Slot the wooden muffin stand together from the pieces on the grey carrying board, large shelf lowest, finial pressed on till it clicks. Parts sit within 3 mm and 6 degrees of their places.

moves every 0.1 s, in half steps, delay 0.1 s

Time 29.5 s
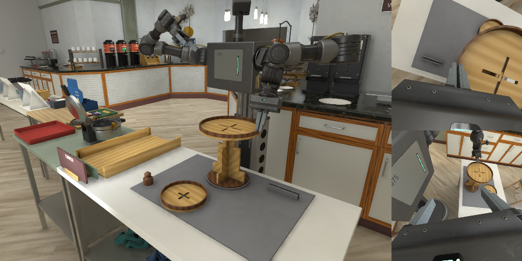C520 R494507591558562446453471417110e423503668 L557582465475591467417497555004e633510479

L500516502
L500522502
L500532502
L500540502
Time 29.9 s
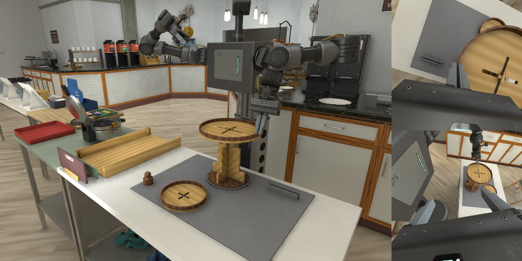C520 R494507591558562446453471417110e423503668 L557586465475591467417497555004e633512479

L500548500
L498552502
L500548502
L500540502
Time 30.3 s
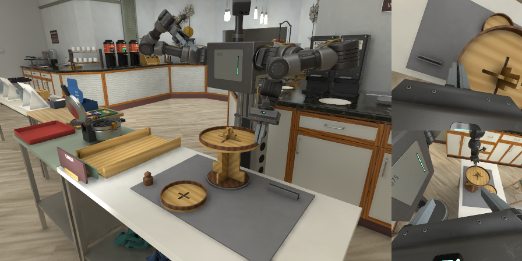C520 R494507591558562446453471417110e423503668 L557596465475591467417497555004e632515478

L500540502
L500548502
L500556502
L500562502
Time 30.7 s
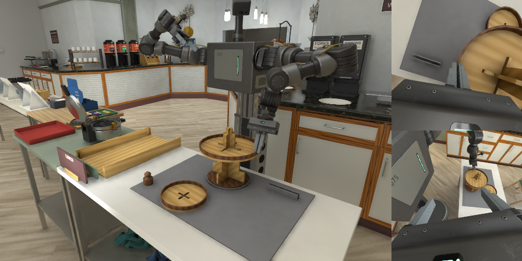C520 R494507591558562446453471417110e423503668 L557606465475591467417497555004e631519477

L500562502e484518495
L500558502e486518493
Re498498500 L498546500e494526498
L500536502e502526500
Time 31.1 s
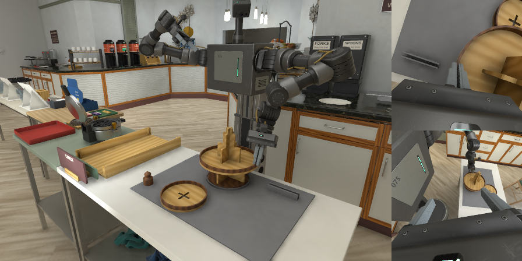C520 R494508591558562446453471417110e423505668 L557619465475591467417497555004e627523476

Re494492502 L502520502e502516502
L502512502e504514502
Re496494500 Le506502502
L500502502
